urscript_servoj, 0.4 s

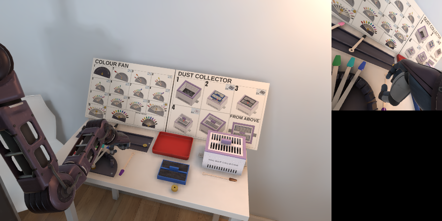R joints -27 1 54 111 5 -61 33, 149 -485 53, 3 1 -100, 23 -97 0, 8, tips 15 25 91, 15 54 92, 5 36 62, -8 34 55, -18 33 50. Torso joints 810. Base. Camera -502 -142 722, 63 -56 -55, -64 -76 5
servoj([-0.4747, 0.0195, 0.9339, 1.9288, 0.0843, -1.0660, 0.5703])
rq_move(231)
set_thumb([0.015, 0.025, 0.091])
set_index([0.015, 0.054, 0.092])
set_middle([0.005, 0.036, 0.062])
set_ring([-0.008, 0.034, 0.055])
set_little([-0.018, 0.033, 0.050])
set_torso([0.810])
set_base([0.000, 0.000, 0.0000])

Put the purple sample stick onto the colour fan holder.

servoj([-0.1669, -0.0249, 1.0801, 1.8094, -0.3591, -1.2865, 0.9171])
rq_move(230)
set_ring([-0.009, 0.034, 0.055])
set_little([-0.018, 0.033, 0.049])
set_base([0.000, 0.000, 0.0002])
